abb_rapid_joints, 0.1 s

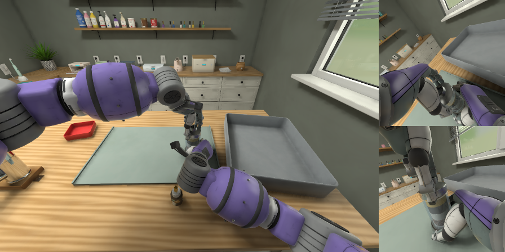R joints 68 18 -64 105 -15 -89 129, 589 -4 29, 64 40 -65, 60 -79 10, 57, tips 16 10 124, 24 77 126, 7 87 125, -10 43 56. L joints 122 27 -93 92 70 -60 44, 587 -7 122, -1 0 -100, -88 47 1, 62, tips 15 -8 124, 23 -85 125, 7 -85 125, -10 -41 63. Torso joints 416. Base. Head 1 35. Camera 179 1 434, 81 1 -58, 1 -100 0
T_ROB_R: MoveAbsJ [68.3,18.0,-63.6,105.5,-15.0,-88.8,129.3], vmax, fine, tool0;
T_ROB_R: g_MoveTo 56.7;
T_ROB_R: Set_thumb [15.9,10.3,124.2];
T_ROB_R: Set_index [24.4,77.1,125.5];
T_ROB_R: Set_middle [6.9,87.0,125.3];
T_ROB_R: Set_ring [-10.2,43.0,55.7];
T_ROB_L: MoveAbsJ [122.2,26.6,-93.4,92.5,69.7,-60.5,44.5], vmax, fine, tool0;
T_ROB_L: g_MoveTo 61.6;
T_ROB_L: Set_thumb [15.0,-8.4,124.4];
T_ROB_L: Set_index [23.2,-85.3,125.3];
T_ROB_L: Set_middle [6.7,-84.7,125.5];
T_ROB_L: Set_ring [-9.7,-41.1,63.1];
Set_torso [416.1];
Set_base [0.0,0.0,0.0];
Set_head [0.7,35.5];

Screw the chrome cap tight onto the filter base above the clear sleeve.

T_ROB_R: MoveAbsJ [68.3,18.0,-63.8,105.1,-15.2,-88.6,129.2], vmax, fine, tool0;
T_ROB_R: g_MoveTo 41.7;
T_ROB_R: Set_thumb [14.0,38.2,119.3];
T_ROB_R: Set_index [22.6,63.9,123.5];
T_ROB_R: Set_middle [6.6,71.5,122.3];
T_ROB_R: Set_ring [-10.1,42.1,56.3];
T_ROB_L: MoveAbsJ [123.5,20.7,-94.5,93.0,60.4,-75.8,75.0], vmax, fine, tool0;
T_ROB_L: g_MoveTo 61.3;
T_ROB_L: Set_thumb [15.0,-8.8,124.4];
T_ROB_L: Set_index [23.6,-85.6,125.3];
T_ROB_L: Set_middle [6.7,-84.9,125.5];
T_ROB_L: Set_ring [-9.8,-40.5,66.1];
Set_head [0.7,35.4];
